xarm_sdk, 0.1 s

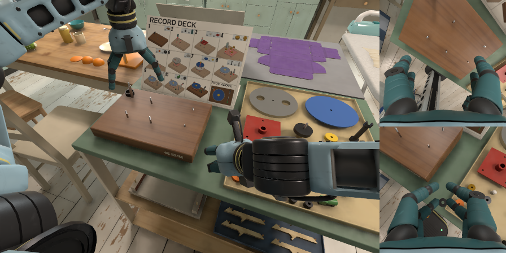R 402 88 115, 48 44 -76, 67 -74 0, 11, tips 19 -14 131, 19 14 131, -19 14 131, -19 -14 131. L 468 376 215, -1 1 -100, 71 -70 -1, 112, tips 19 66 131, 19 -66 131, -19 -66 131, -19 66 131. Base. Camera 126 35 492, 62 31 -72, 45 -89 0
right.set_servo_cartesian([402.2, 87.7, 115.2, -179.7, -40.2, 42.0])
right.set_gripper_position(85)
right.move_thumb(18.6, -13.8, 130.8)
right.move_index(18.6, 13.6, 130.9)
right.move_middle(-18.6, 14.3, 131.0)
right.move_ring(-18.6, -14.3, 130.9)
left.set_servo_cartesian([468.1, 376.3, 215.4, -179.5, -0.1, 45.2])
left.set_gripper_position(850)
left.move_thumb(18.6, 66.1, 131.0)
left.move_index(18.6, -66.1, 131.0)
left.move_middle(-18.6, -66.1, 131.0)
left.move_ring(-18.6, 66.1, 131.0)
base.move(0.0, 0.0, 0.0)

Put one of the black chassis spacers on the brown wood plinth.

right.set_servo_cartesian([401.8, 88.1, 115.3, -179.7, -40.2, 42.1])
right.set_gripper_position(90)
right.move_thumb(18.6, -14.3, 130.9)
right.move_index(18.6, 14.1, 131.4)
right.move_middle(-18.6, 6.3, 128.1)
right.move_ring(-18.6, -6.3, 127.9)
left.set_servo_cartesian([467.7, 376.8, 215.2, -179.5, 0.0, 45.3])
left.move_index(18.6, -66.2, 131.0)
base.move(1.7, 17.5, -0.2)
